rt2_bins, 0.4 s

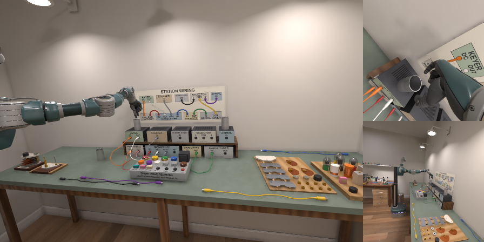R 749 -342 311, 5 -18 -98, 97 26 0, 45, tips 14 6 121, 15 88 122, 7 43 74, -10 40 66, -21 39 59. Base. Camera -461 -956 529, 95 21 -21, 20 -98 -6

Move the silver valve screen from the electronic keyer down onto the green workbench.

0 130 126 96 128 128 128 135 128 128 128 128 128 128 128 128 128 128 128 128 128 128 128 128 128 128
